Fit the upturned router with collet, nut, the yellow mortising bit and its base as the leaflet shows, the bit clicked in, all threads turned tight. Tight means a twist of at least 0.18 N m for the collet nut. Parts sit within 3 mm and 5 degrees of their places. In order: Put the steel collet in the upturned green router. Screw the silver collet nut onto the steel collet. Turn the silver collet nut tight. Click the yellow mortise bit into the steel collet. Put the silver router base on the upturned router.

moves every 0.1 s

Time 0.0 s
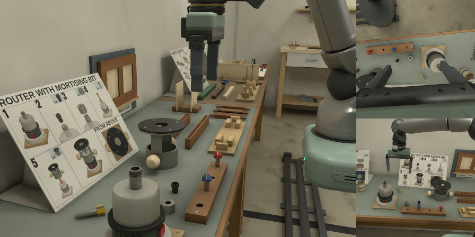C517 R515528408500600500469500405110e580457469

R500500500500500500460
R499505504500495500460
R497514509500486500460
R494525516500476500466
R491535522500466500500
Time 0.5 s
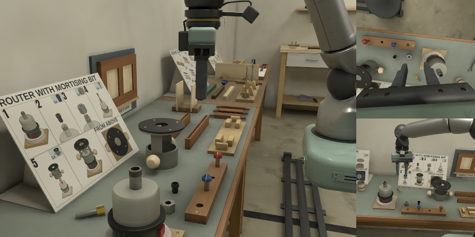C517 R513536413500600500497500400036e579457472

R490541527500460500500
R489544529500457500500
R489545530500455500500
R489545530500455500500
R490545530500455500500
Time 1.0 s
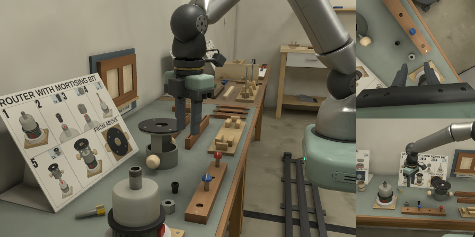C517 R507561429500600500572500431036e570462481

R489545529500455500500
R489545529500455500500e475520525
R489545529500455500500e475523527
R491540526500459501500e478522524
R493534520500464501500e482519519
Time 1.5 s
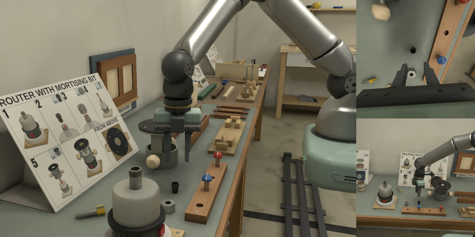C517 R502585444500600500600500506036e557473494

R495529514500476500500
R497526508500490500500
R499518504
R500507501
hold
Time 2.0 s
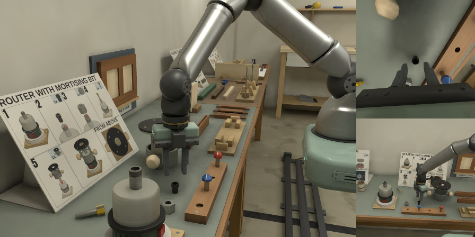C517 R501594448500600500598500522036e552479497

hold
R500509500
R500517500
R499520500
R500518500
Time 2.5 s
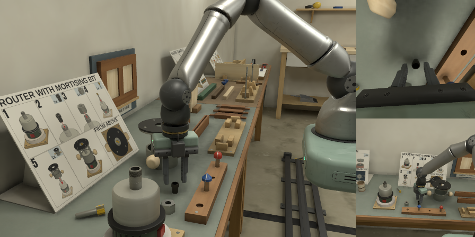C517 R501601448500600500598500521036e549482496

R500511500
hold
hold
R500500500500500500473
hold
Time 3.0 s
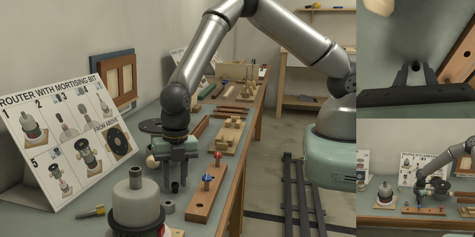C517 R501603448500600500598500521020e548484495

hold
hold
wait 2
R499486497
R498471492
R494465481500496500500
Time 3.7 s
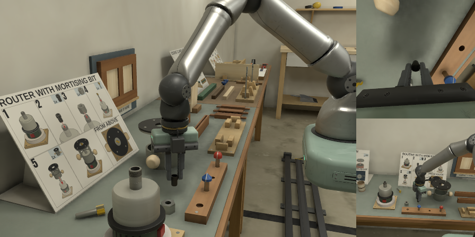C517 R500595445500600500598500522019e550481495

R490467470500492500500
R488468461500490500500
R488466456500489500500
R487466455500489500500
R486467455500490500500
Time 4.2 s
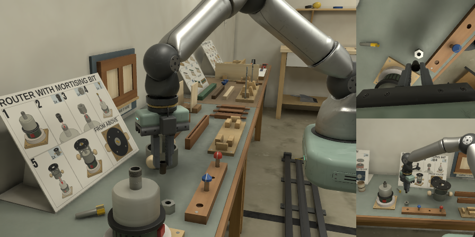C517 R494578425500600500592500539019e549481485

R486467455500490500500
R486466455500490500500
R487466456500490500500
R487468457500490501500
R488472461500490501500
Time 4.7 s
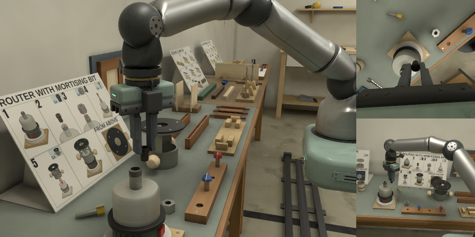C517 R486559400500600500583500556019e547489467

R490479467500491501500
R493494477500494500500
R496507487500498500500
R497509495
R499505499
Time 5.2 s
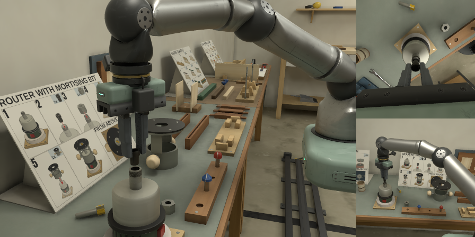C517 R483556389500600500577500563019e546498454

hold
hold
hold
R500504500
R500507500
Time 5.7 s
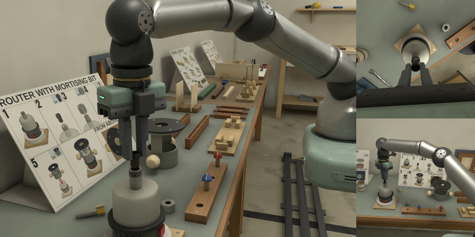C517 R483558389500600500577500563019e546498454

R500508500
R501509500
R500510500
R500510500
R500506500
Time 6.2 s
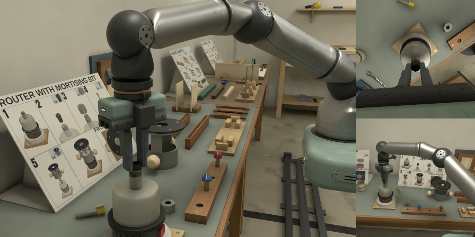C517 R483562389500600500577500563019e545499455

hold
hold
R500500500500500500517
hold
hold
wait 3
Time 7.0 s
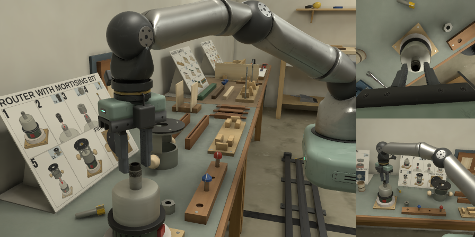C517 R483563390500600500577500563036e545499455

R503489507500501500512e500493510
R506480517500503500500
R512487533500507500500
R517503544500510500500
R517521546500513500500
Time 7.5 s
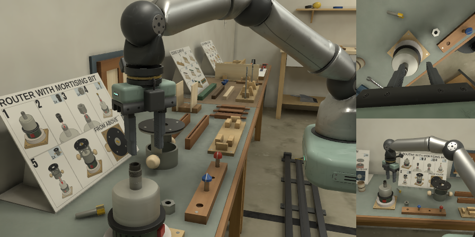C517 R488559403499600500583500555048e547487470

R515536540500514499500
R513546533500513499500
R512548529500513500500
R511548526500512500500
R508546522500511500500
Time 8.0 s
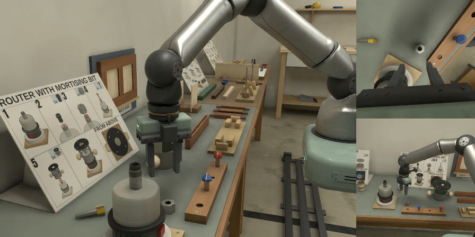C517 R495580419500600500594500535048e548483482

R505538515500507500500
R503528507e491512504
R501516503e494509503
Re498503500
hold
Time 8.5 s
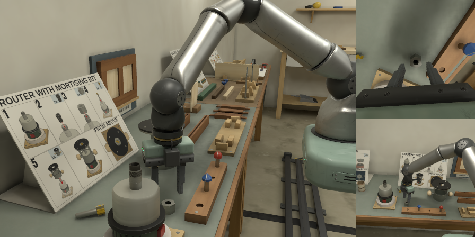C517 R497596425500600500596500527048e545487483

hold
R500510500
R501521500500500499500
R500526500
R499523500
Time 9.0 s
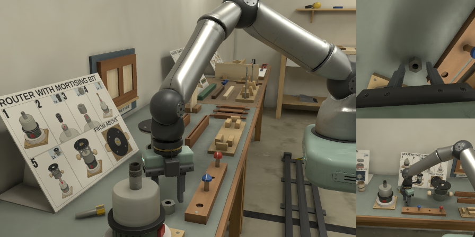C517 R497602425501600500596499527048e543491482

R500514500
hold
R501500500
R501500500500500500467
R500500500
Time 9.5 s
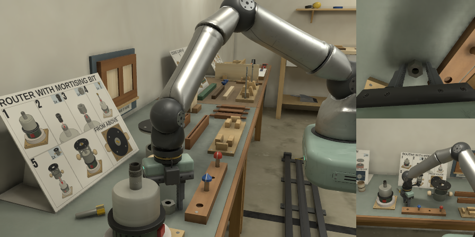C517 R497607425501600500596499527030e542493481

hold
hold
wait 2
R499485498
R498469496500497500500
R497463493500484500500
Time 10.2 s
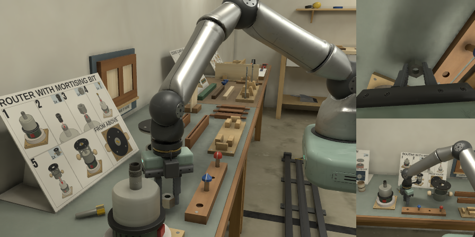C517 R496600424500600500596500529030e543490482

R496465489500469500500
R493462484500459500500
R492457480500454500500
R492456479500452500500
R492457479500451500500
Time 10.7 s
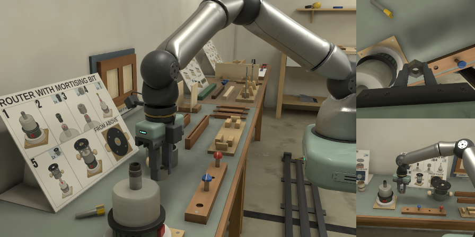C517 R493578415500600500549500587030e544489483

R492462478500451500500
R491466477500451500500e494511488
R488467471500453500500e493517478
R486469465500456500500
R487478464500456501500
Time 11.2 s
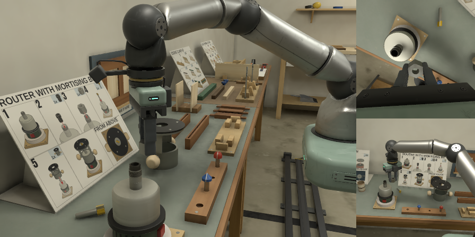C517 R487558400500600501461500592030e542496472

R488488468500458501500
R491501477500474500500
R495511486500491500500
R497510495
R499505499
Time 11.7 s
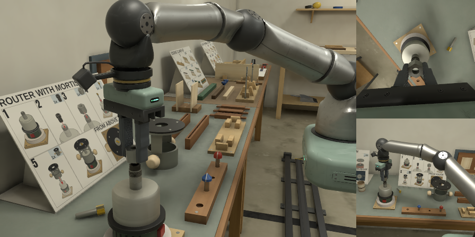C517 R483558390500600501428500569030e541504458

hold
hold
hold
R500503500500498500500
R500507500500496500500e497505504
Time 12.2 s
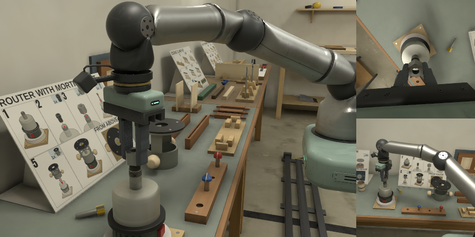C517 R483559390500600500427500568030e541504458

R500509500e497506505
R500508500
R500506500
R500506500
R500504500
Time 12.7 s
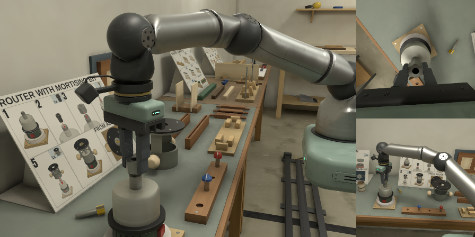C517 R483563390500600500425500567030e540506460

hold
hold
R500502500500525500500
R500502500500550500500
R500502500500558500500
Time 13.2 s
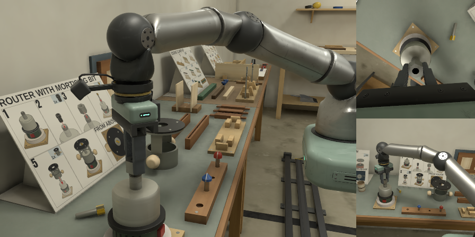C517 R483563390500600500455500589030e541505459

R500502500500559500500e502497499
R500502500500559500500
R500502500500559500500
R500501500500559500500
R500501500500559500500
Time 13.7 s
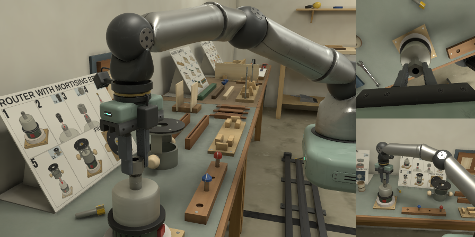C517 R483563390500600500569500572030e542502457

R500501500500559500500
R500501500500559500500e502496498
R500501500500559500500
R500501500500558500500
R500501500500558500500
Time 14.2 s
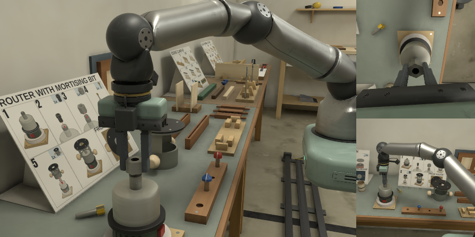C517 R483564390500600500595500469030e545499455

R500501500500559500500
R500501500500559500500
R500501500500558500500e504497497
R500501500500558500500
R500501500500559500500
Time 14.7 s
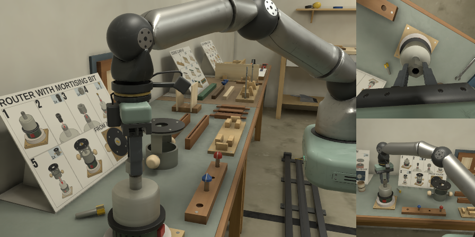C517 R483564390500600500513500401030e547497453

R500501500500559500500
R500501500500559500500
R500501500500558500500
R500501500500558500500
R500501500500559500500e504497496
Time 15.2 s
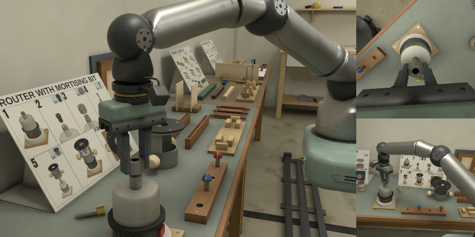C517 R483564390500600500423500436030e551494449

R500501500500559500500
R500501500500558500500
R500501500500558500500
R500501500500559500500
R500501500500555500500
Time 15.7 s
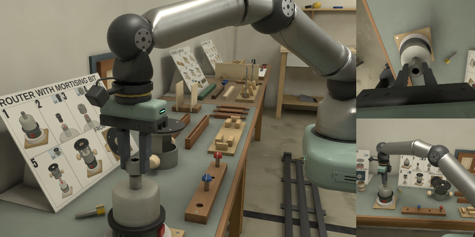C517 R483564390500600500414500551030e553493445

R500501500500533500500
R500501500500511500500
hold
hold
R500501500500500500512
hold
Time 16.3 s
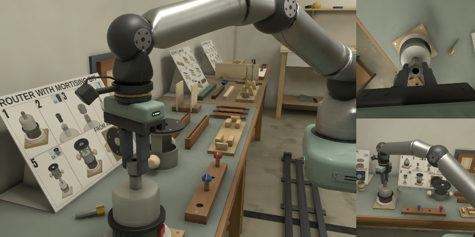C517 R483564390500600500426500567032e554493444

hold
hold
R500499500500496500500
R500499500500475500500
R500499500500453500500e494501509
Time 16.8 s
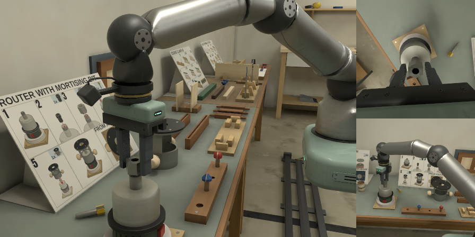C517 R483564390500600500416500554042e554493444

R500500500500443500500
R499500500500442500500
R500500500500442500500
R500500500500441500500
R500500500500441500500
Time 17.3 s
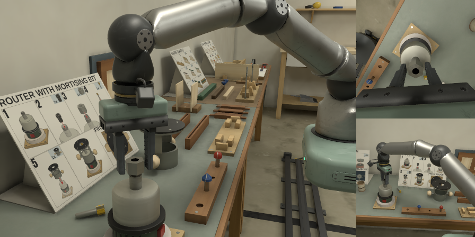C517 R483564390499600500414499448042e551494449

R500500500500442500500
R500500500500442499500
R500500500500441499500e492508508
R500500500500441500500
R500500501500442500500
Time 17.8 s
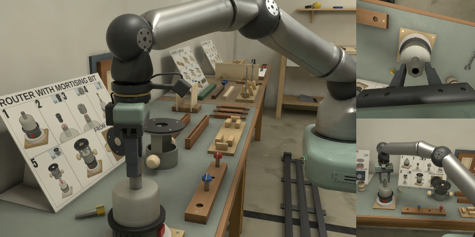C517 R483564390500600499509499400042e547496453

R501500500500442500500
R500501500500442500500
R500500500500442500500
R500500500500441500500
R500500500500441500500e494507506
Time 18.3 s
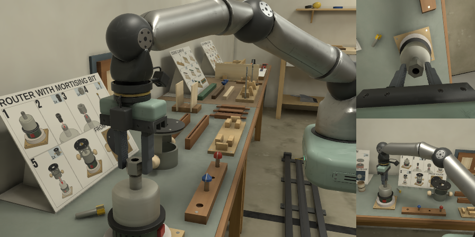C517 R483564390501600500594499465042e545499455

R500500500500442500500
R500500500500442500500
R500500500500441500500
R500501500500441500500
R500500500500442500500e497506505
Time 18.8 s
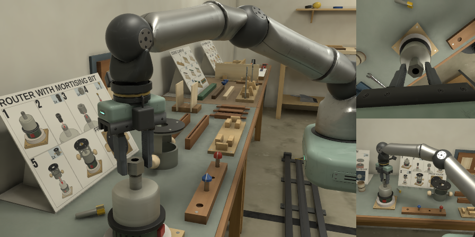C517 R483564390501600500572499569042e543502457

R500500500500442500500
R499501500500442500500
R500500499500441500500
R500499500499441500500e496505506
R500500500499442500500
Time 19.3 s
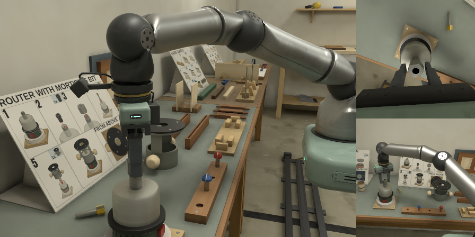C517 R483563390500600500469500595042e541505459

R500501500500446500500
R500500500500466501500
R500500500
R500500500500499500500
hold
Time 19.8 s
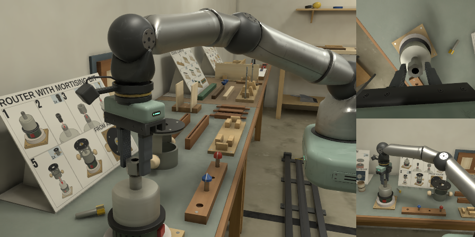C517 R483564390499600500425499567042e540506460

hold
R500500500500500500473
R500500500
hold
hold
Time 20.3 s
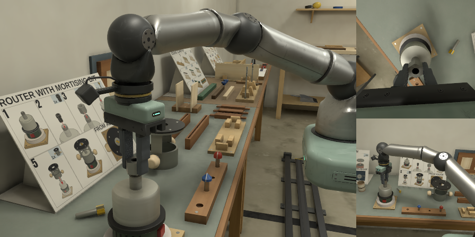C517 R483564390499600500425499567030e540506460

R500500500500504500500
R500500500500525500500
R500500500500547500500e501499498
R500500500500557500500
R500500500500558500500
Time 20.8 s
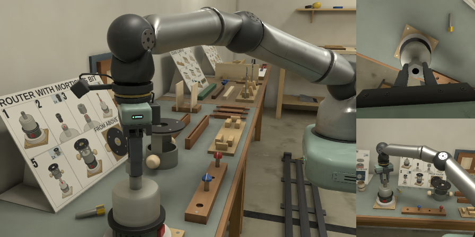C517 R483564390500600500487500599030e541505459

R500500500500558500500
R500500500500559500500
R500500500500559500500e503496498
R500500500500558500500
R500500500500558500500
